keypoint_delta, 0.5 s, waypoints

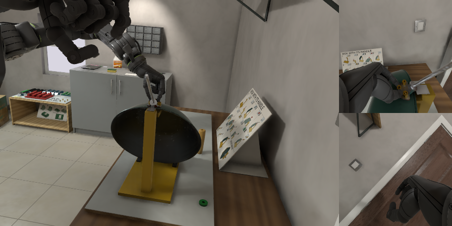R -61 29 266, 63 77 -10, 76 -64 -11, 11, tips 14 23 91, 14 56 92, 5 36 62, -8 34 55, -17 33 50. L -26 222 760, 11 85 -51, -98 0 -22, 2, tips 11 -27 104, 13 -47 106, 5 -37 62, -8 -34 55, -18 -33 50. Base. Camera 538, 3 33 94, 100 -8 0

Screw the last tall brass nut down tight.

R500500499496503502503497500t500500500i501499500m500500500r500500500l500500499 L548500492415501527403501500t502496500i501506498m500500496r500500496l501500497 B500500500
